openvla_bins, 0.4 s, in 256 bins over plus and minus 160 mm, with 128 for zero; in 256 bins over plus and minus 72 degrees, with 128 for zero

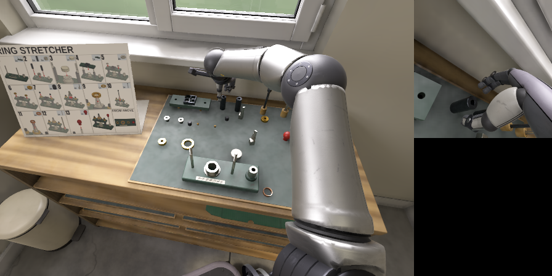R 63 -167 726, 0 63 78, 50 -68 54, 51, tips 13 7 104, 20 71 105, 5 71 105, -9 34 55. Base. Head -20 51. Camera 1348, 0 -62 -78

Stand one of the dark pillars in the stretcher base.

128 136 139 128 128 128 111 128 131 128 128 124 128 128 124 128 128 128 128 128 128 128 128 128
